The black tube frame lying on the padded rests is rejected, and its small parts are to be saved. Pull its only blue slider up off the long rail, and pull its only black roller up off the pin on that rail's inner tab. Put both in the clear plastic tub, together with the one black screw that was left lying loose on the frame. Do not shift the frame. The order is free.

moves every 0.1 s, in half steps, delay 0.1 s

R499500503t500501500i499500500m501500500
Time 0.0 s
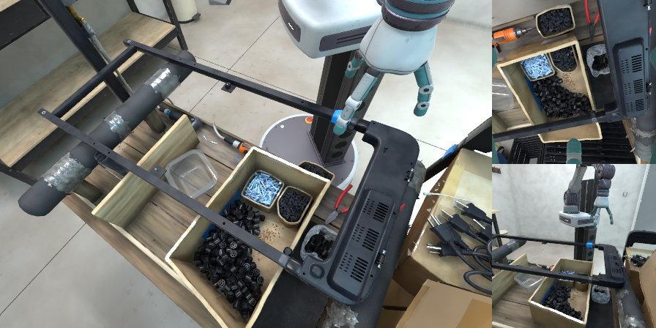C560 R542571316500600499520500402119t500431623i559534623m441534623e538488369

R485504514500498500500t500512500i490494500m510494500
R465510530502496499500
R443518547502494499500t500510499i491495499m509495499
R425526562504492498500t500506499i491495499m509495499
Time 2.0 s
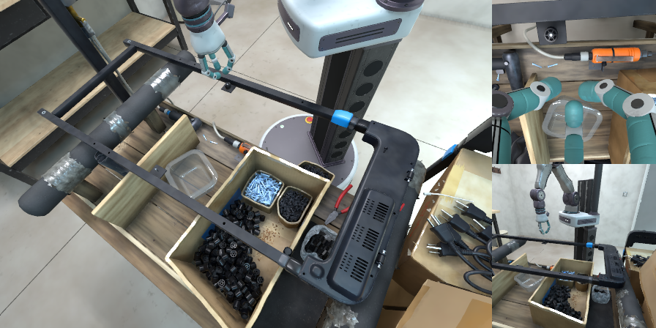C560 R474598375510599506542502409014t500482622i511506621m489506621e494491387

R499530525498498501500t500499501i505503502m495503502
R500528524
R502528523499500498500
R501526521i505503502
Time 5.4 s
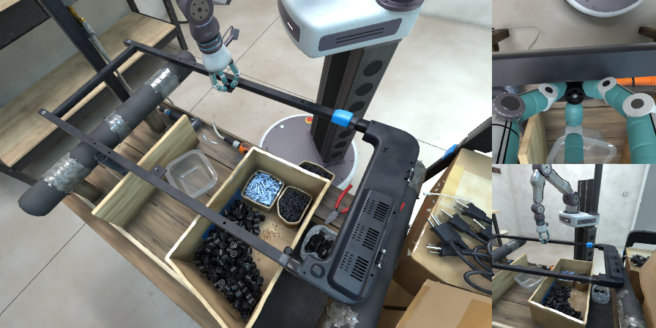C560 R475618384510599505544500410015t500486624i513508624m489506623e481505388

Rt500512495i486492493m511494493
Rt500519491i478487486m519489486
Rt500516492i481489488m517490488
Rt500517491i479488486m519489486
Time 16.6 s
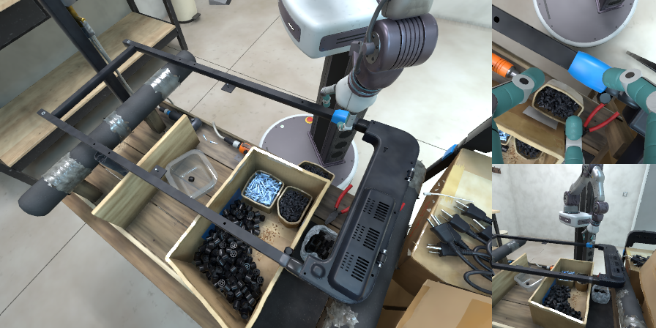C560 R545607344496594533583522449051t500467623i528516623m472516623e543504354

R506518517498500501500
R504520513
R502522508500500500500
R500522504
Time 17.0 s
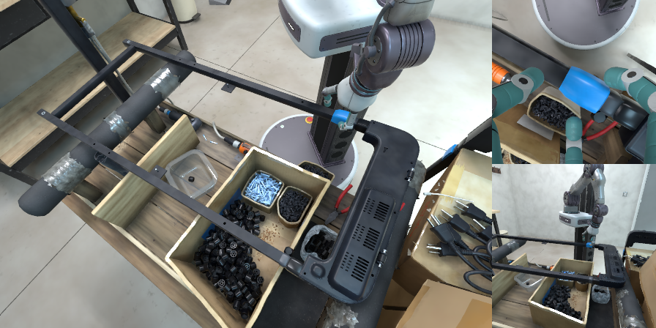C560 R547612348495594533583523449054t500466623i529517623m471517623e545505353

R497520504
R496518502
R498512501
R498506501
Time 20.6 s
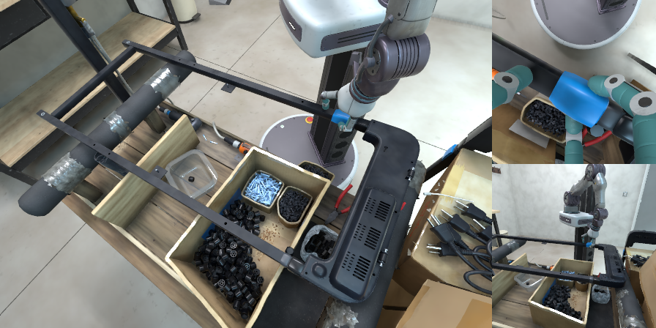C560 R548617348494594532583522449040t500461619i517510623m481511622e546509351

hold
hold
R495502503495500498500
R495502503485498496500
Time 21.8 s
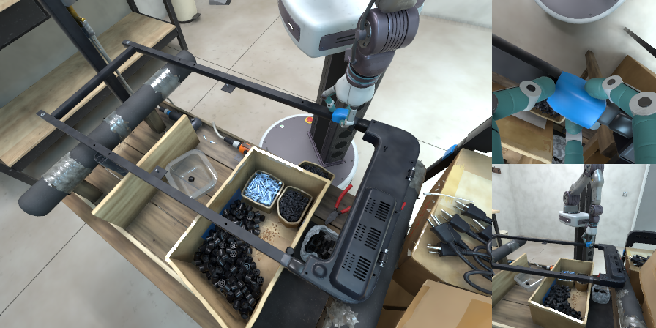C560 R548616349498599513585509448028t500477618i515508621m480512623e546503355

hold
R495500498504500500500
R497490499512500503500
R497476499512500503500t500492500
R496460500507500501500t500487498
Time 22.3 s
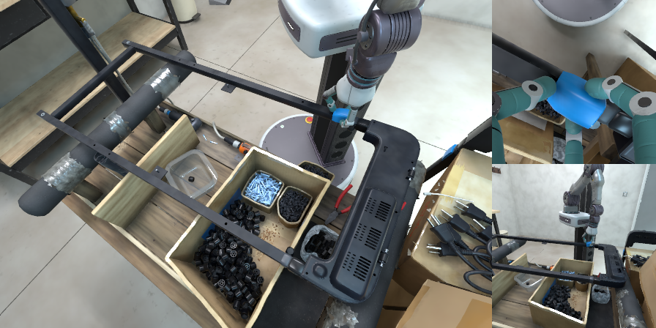C560 R548615348497598517585512448028t500477619i515508621m480512623e547503355

R485450492502502499500t500484496
R473450480499506498500t500494499
R452466454495514498500t500503501
R431484435492522497500t500507502
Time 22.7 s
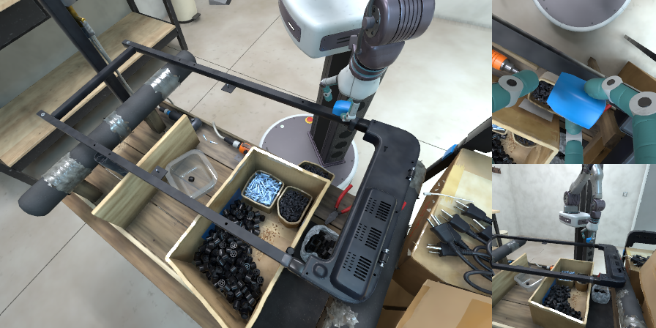C560 R546606346497598520584514447037t500463616i514508621m480512623e543497359

R415494432490526498500
R408498442491526500500
R401502463491526500500
R396506481489528501500
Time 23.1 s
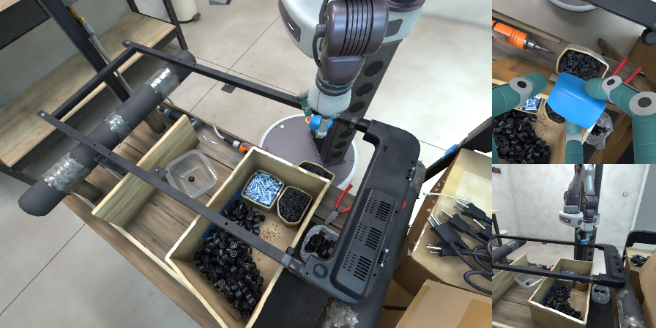C560 R529604333501599515573509433033t500470618i514508621m480512623e531499358

R393508498489526501500
R392510510490526502500
R391510514490526502500
R393510513490526502500
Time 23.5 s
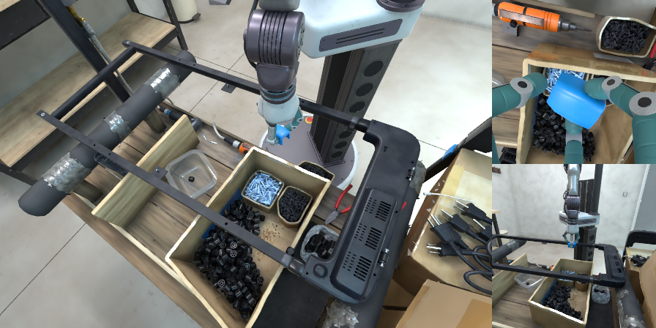C560 R506605331503600508559505420033t500470618i514508621m480512623e515501359

R393512513493524503500
R391512514493524503500
R391512514491524504500
R393516513492524506500
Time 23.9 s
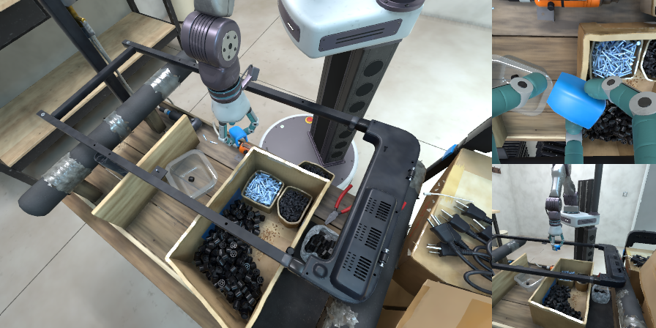C560 R483607334502600503544502410033t500470618i514508620m480512623e502505363

R396522510492524506500
R401530507494522505500
R411544505494520505500
R425558500494516505500
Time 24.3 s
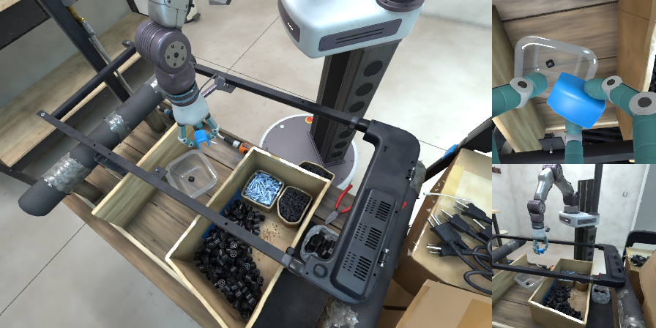C560 R461612335498600498528499404033t500470618i514508620m480512623e490514367

R451574495494510505500
R475582490494504505500
R490576489495502504500
R496560491
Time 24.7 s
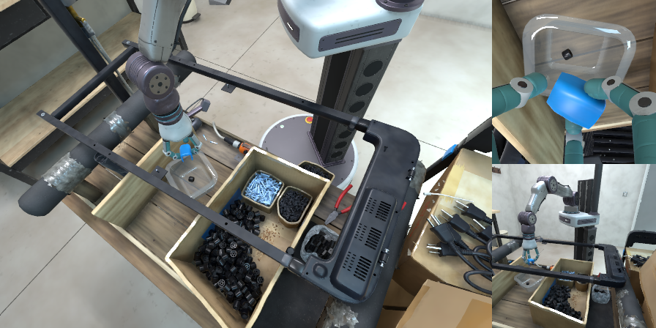C560 R449626334495600495520496402033t500470618i514508620m480512623e483529366

R500534496
R500512500
hold
R501498502498500501500
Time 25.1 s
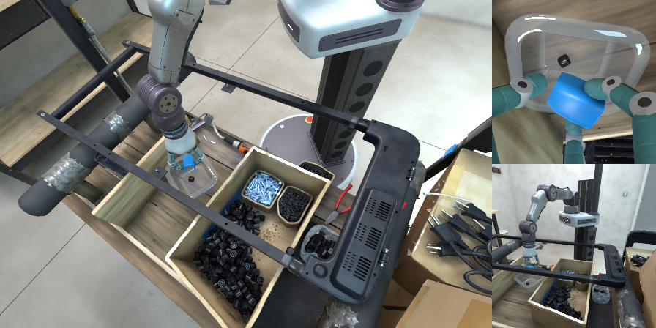C560 R449635333494600494520496402033t500470618i514508620m480512623e482537365

hold
hold
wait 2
R504498503
R505498502
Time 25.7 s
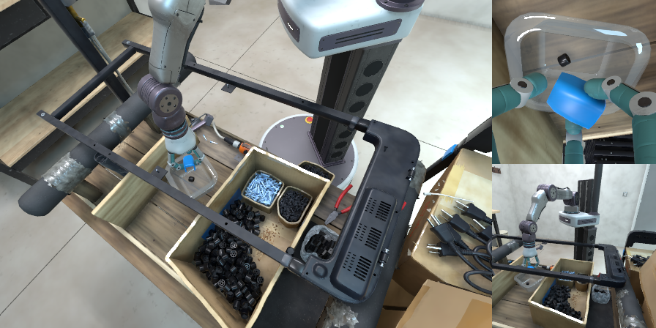C560 R448635332493600494520495402033t500470618i514508620m480512623e482537365

hold
hold
hold
R498512501498500501500
R494526496497500504500
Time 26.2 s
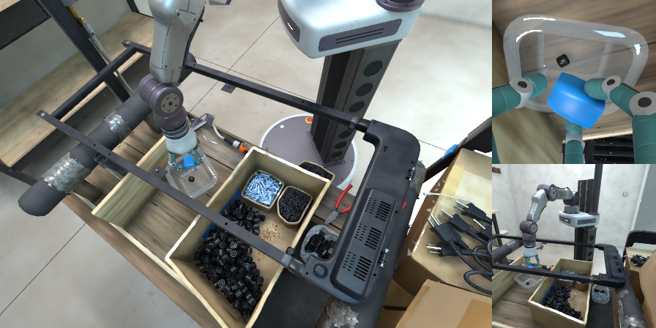C560 R449634332493600494520495402033t500470618i514508620m480512623e482537365

R492536493495500504500
R492538493495500504500
R495540494
R495540494
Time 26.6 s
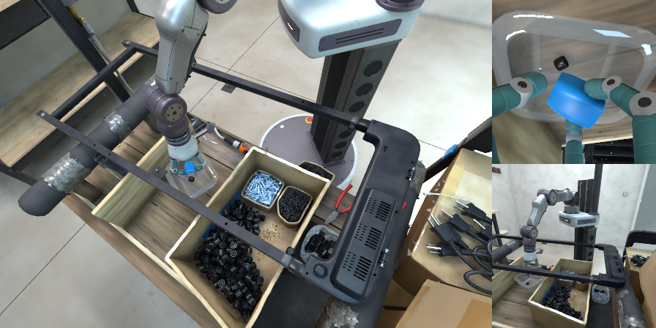C560 R448640331491599492520494402033t500470618i514508620m480512623e482544364

R497536493
R498532492
R499528494500500500500
R500524496
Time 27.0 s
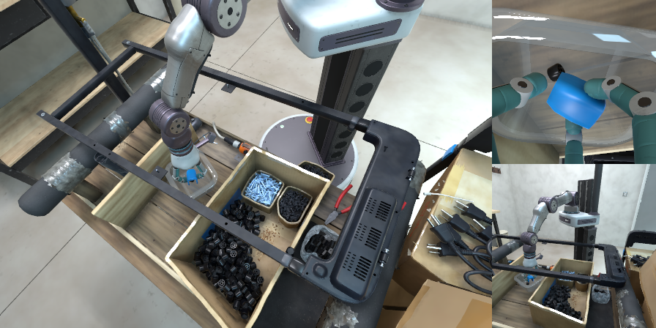C560 R447648329491599491520493402033t500470618i514508620m480512623e483554364

hold
R503502501
hold
hold
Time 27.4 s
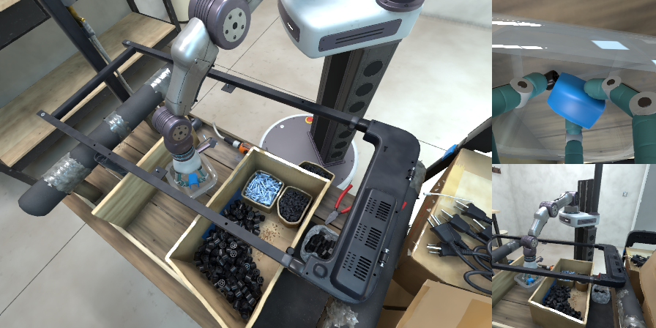C560 R447653328491599491520493402033t500470618i514508620m480512623e484559365

Ri478487483m526485483
Ri505503498m501500500
Ri509505497
Ri509505497m501499500
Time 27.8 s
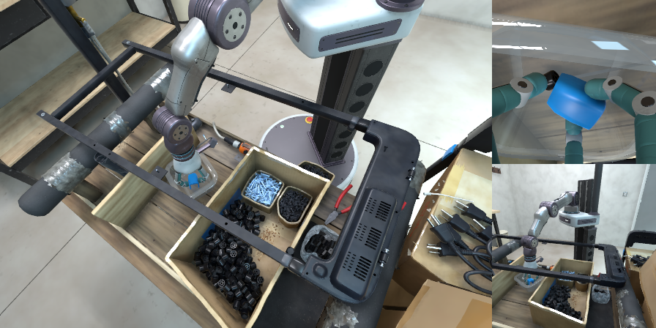C560 R447653328491599491520493402035t500470618i516509619m479512623e484559365

Ri511507499
Rt500499501i505503502
Rt500497502i497498504
Ri491495503
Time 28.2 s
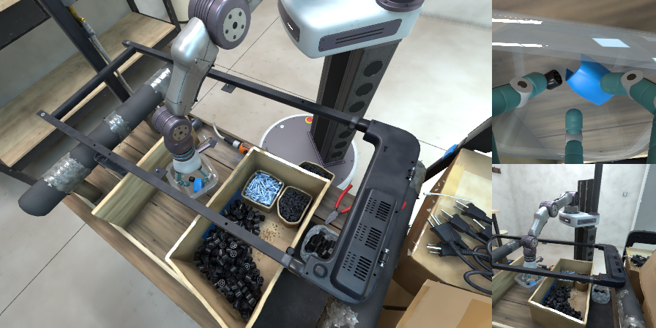C560 R447653328491599491520493402042t500469619i526515619m480512623e484559365

Rt500496502i492495503
Rt500494502i497498502
Rt500494502
Rt500495502
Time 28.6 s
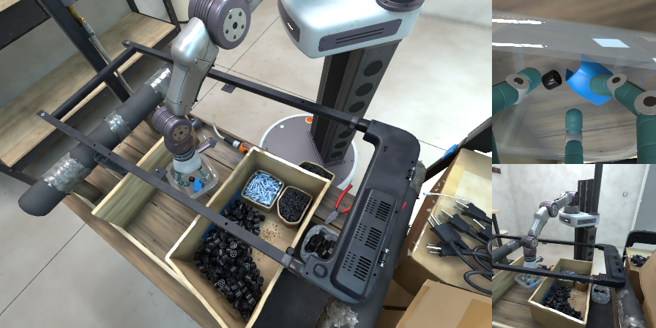C560 R447653328491599491520493402041t500463622i519511623m480512623e484559365

R499496503
R499480507
R502462513
R505448515
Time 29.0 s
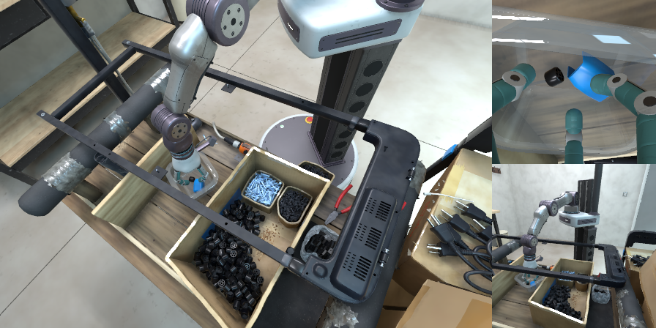C560 R446650329491599491520493402044t500460623i519511623m480512623e483557365

R508440516498500501500
R510432517
R513422518
R515408517
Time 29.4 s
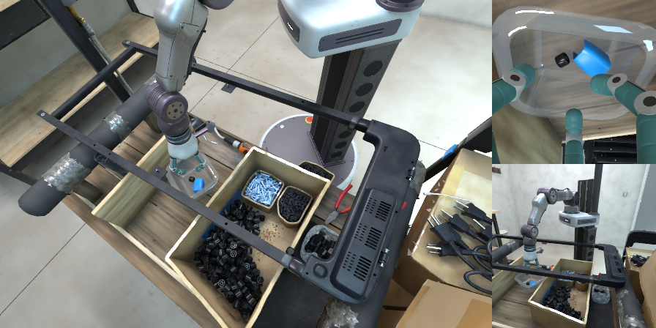C560 R448638331490599491520493402044t500460623i519511623m480512623e482541365

R518396518
R526392517501500497500
R536394514503500496500
R552408506504500494500
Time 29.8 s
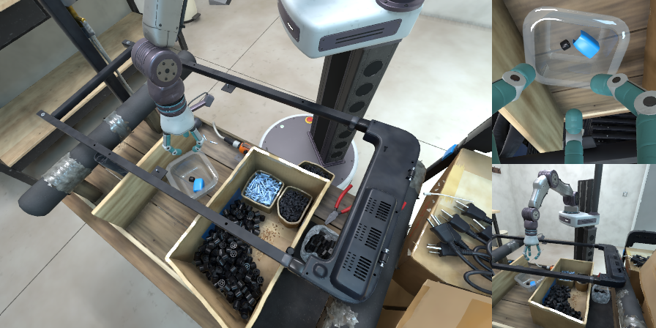C560 R452616334490599491520493402044t500460623i519511623m480512623e485520367

R564428499506500493500
R560450496506500493500
R545468496504500494500
R523484498503500496500
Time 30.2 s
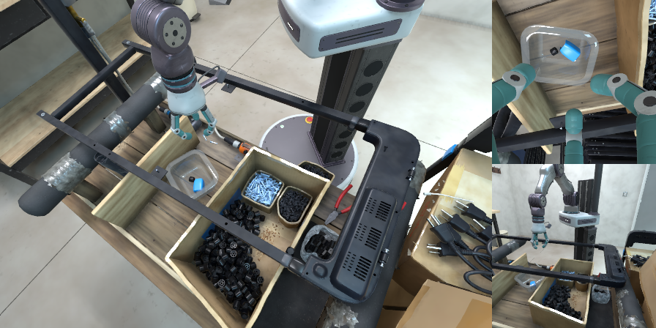C560 R463603334494600493520495402043t500460623i519511623m480512623e494506369

R509494500
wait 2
Rt500499500
Rt500495501i506503502m495503502
Rt500487502i519511504m482510504
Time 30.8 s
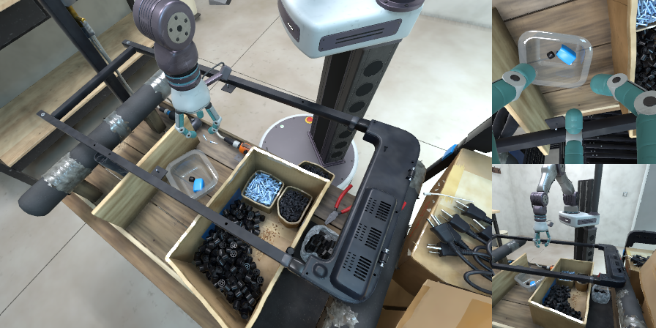C560 R466602334495600495520496402044t500460623i519511623m480512623e496504369

Rt500479501i530517503m469518502
Rt500479499i531518499m467519498
Rt500485498i522513496m476514496
Ri514508496
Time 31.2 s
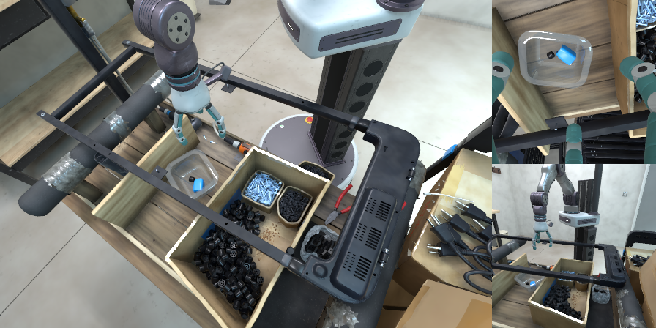C560 R466602334495600495520496402099t500439625i546526627m453527627e496504369

hold
Rt500498500
hold
R505498502500498500500t500505500i495497500m505497500
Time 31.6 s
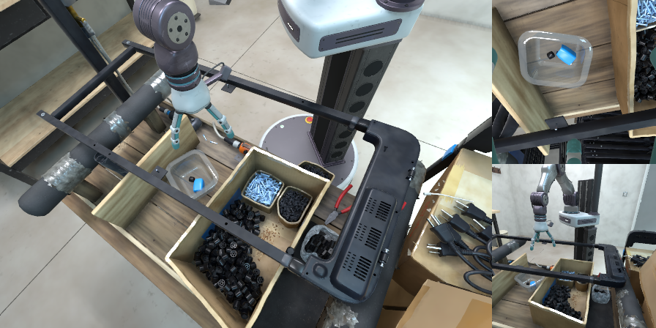C560 R466602334495600495520496402119t500431623i559534623m440534623e496504369

R526498499500492500500t500513500i490494500m510494500
R553498495502484499500i490494500
R582498492502474499500t500509499i491495499m509495499
R602500491502470499500t500506499i491495499m509495499
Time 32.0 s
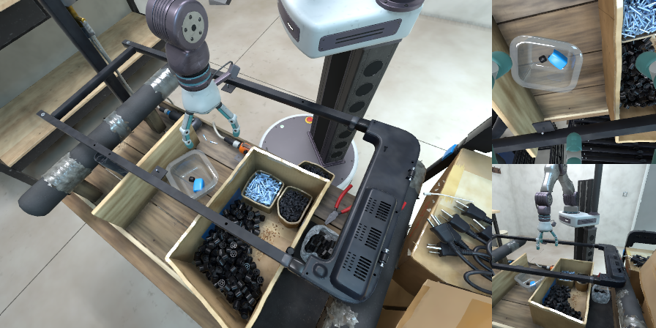C560 R473601333496600495528496404101t500443624i549528624m450529624e498503368

R610500490502468499500t500505500i490494500m509495500
R612498489502466499500t500505500i489494497m510494498
R611498487502466499500t500506500i489494494m511494495
R611500487504466498500t500508500i488493490m511494492
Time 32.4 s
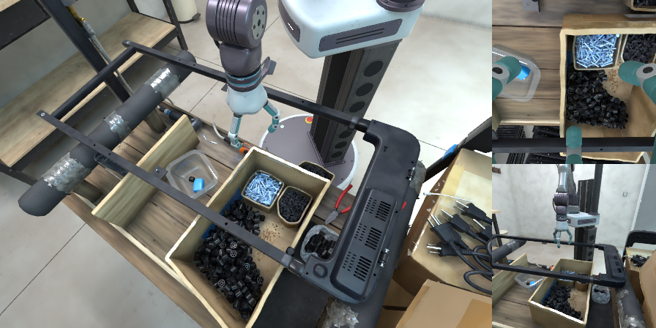C560 R496601330498600495550497413078t500450623i537521622m462522622e510498365

R611500487504466498500t500509498i489494491m511494490
R611498487502466499500t500509496i491495494m510494493
R611498487502466499500t500508493i491495497m509495496
R611500487502466499500t500511491i490495499m508495499
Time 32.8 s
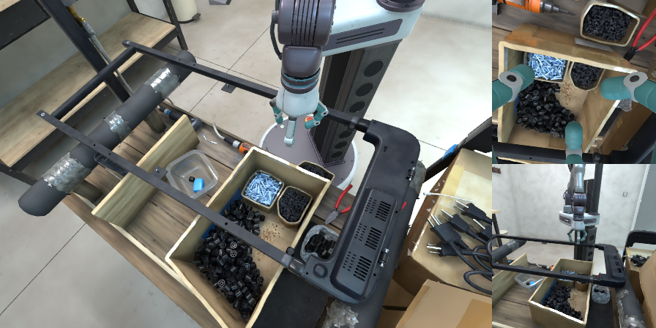C560 R516602327499600497567498426052t500460621i525514612m474515613e524496361

R611500487502468499500t500511492i495497499m505497499
R609498488502468499500t500509495i495497500m505497499
R609498488503466501500t500506498m505497500
R607500487503466501500t500505499
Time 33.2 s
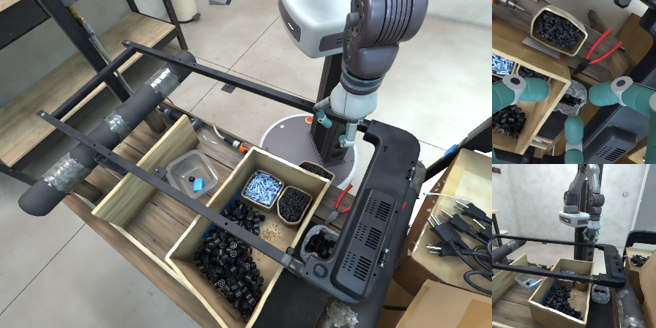C560 R543601324500600499584499446030t500473611i516509611m482510611e538497359

R600504488503470501500t500505500
R590508488502474499500t500507500
R563520492500480500500
R531530496500488500500t500500499i499499499m501499499
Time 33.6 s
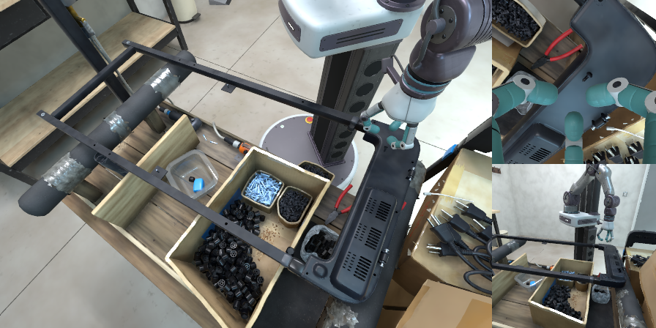C560 R563603322500600501594500465022t500480611i515509611m485508612e551501358

R511522499t500502498i495497497m505497497
Rt500499500i499500500m500500499
Rt500503499i496498498m503498498
Rt500502501i502501501m498501501
Rm498501501
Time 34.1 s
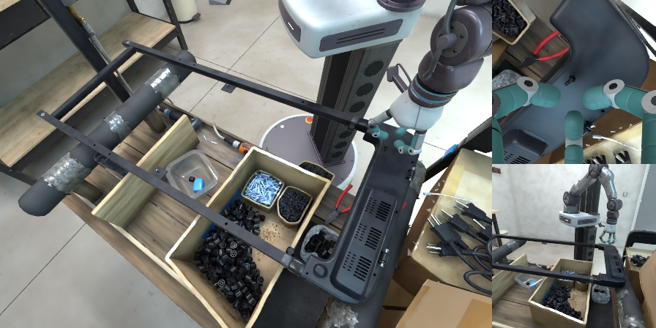C560 R566607322500600501595501468018t500482610i512507610m488507610e554504356

hold
R496500500
R494500501
hold
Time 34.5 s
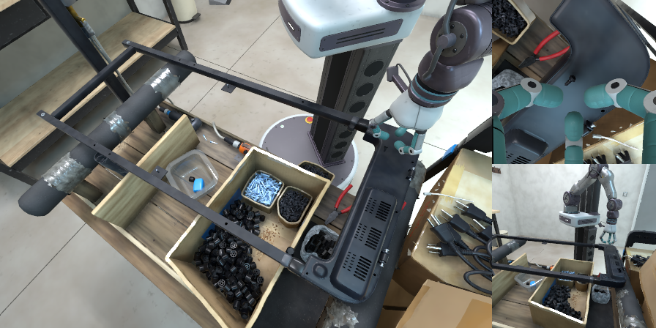C560 R566607321500600501595500468019t500484611i514508611m486508611e554504356

hold
hold
R498502501500502500500
R497506499500506500500
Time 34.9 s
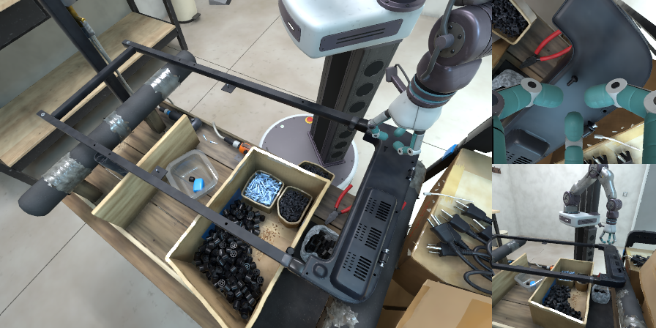C560 R566607321500600501595500468019t500484611i514508611m486508611e554504356

R497510499499508498500
R498510501497508499500
R498510501500508500500
R498510501500510500500
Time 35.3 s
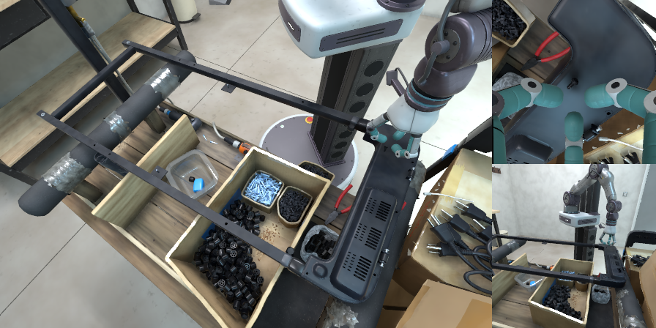C560 R566609321500600500593500463019t500484611i514508611m486508611e554506355

R497510499500510500500
R497510499497508499500
R498510501497506499500
R499508503500504500500
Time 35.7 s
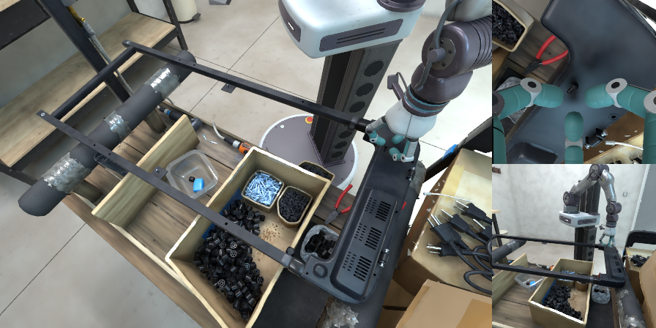C560 R566611320500600499590500457019t500484611i514508611m486508611e555507354

R498508501
R498508501
R496508502
R498508501
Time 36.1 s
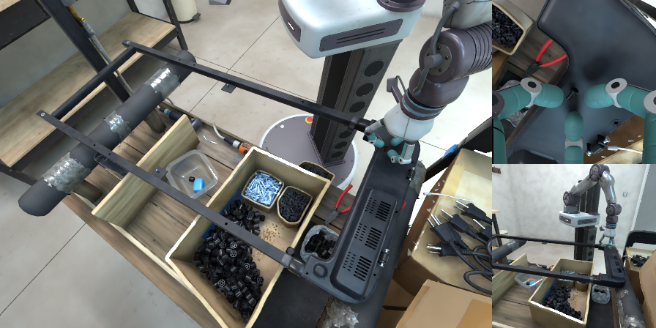C560 R566613320500600500590500456019t500484611i514508611m486508611e555509354

R498508501
R499508503
R497508504
R496508502
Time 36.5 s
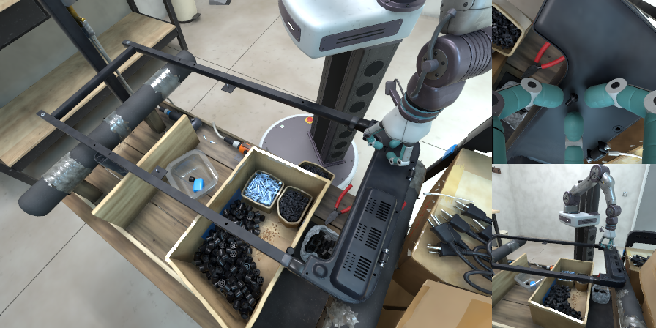C560 R566615321500600500590500456019t500484611i514508611m486508611e555510353

R498498501
R498498501t500499501i501500501
hold
hold
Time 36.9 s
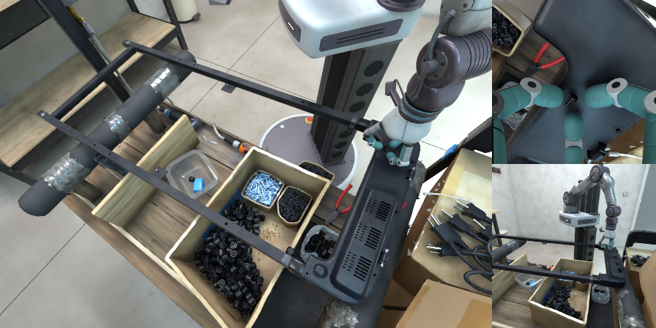C560 R566615320500600500590500456019t500484611i514508611m486508611e555510353

hold
hold
hold
Rt500503500i497498500m503499500
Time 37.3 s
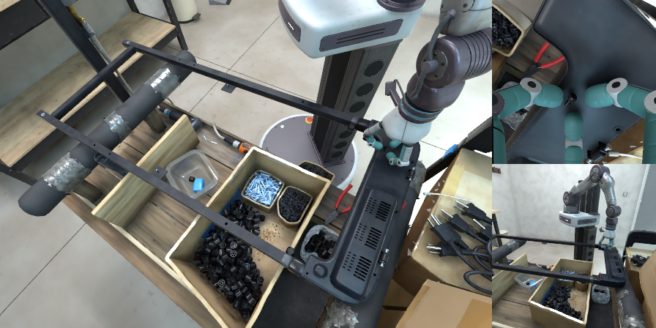C560 R566615320500600500590500456019t500483611i514508611m486508611e555510353

Rt500505500i496498500m504498500
Ri496498500
R496502502t500504500i496498500m504498500
Rt500504500i496498500m504498500
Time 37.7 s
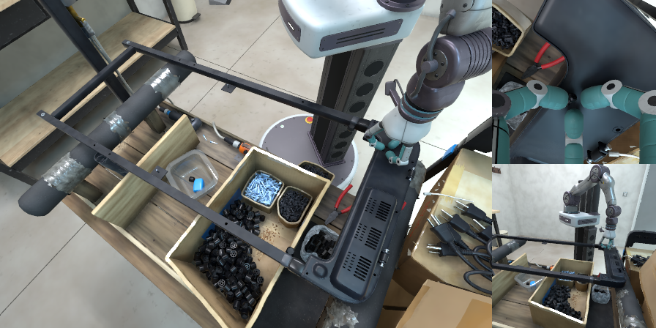C560 R566615320500600500590500456011t500488611i511506611m489506611e555510353

Rt500504500i496498500m504498500
R499500503t500500501i500500501m504498500
Rt500498500i501500500m504498500
R498502501m504498500
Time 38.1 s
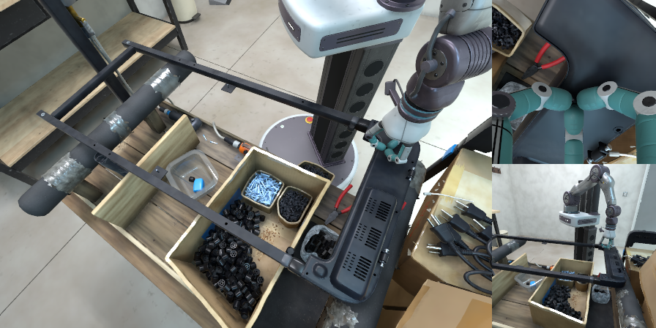C560 R566615321500600500590500456005t500490611i509505611m493504611e555510353

Rt500501500i499500500m501500500
Rt500503499i496498498m501499498
Rt500504498i495497497m502499497
R498500501m503498497
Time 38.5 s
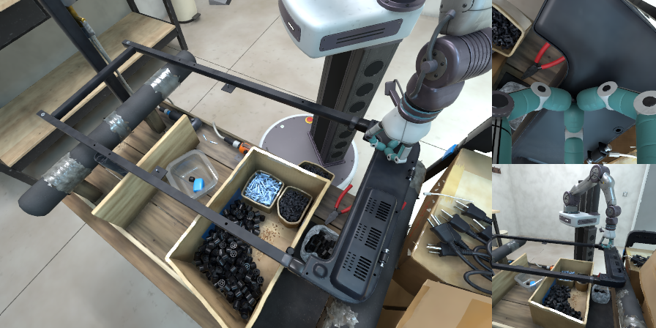C560 R566615320500600500590500456003t500490611i509505611m495503610e555510353

hold
Rt500502499i498499499m502499499
R497500504
hold
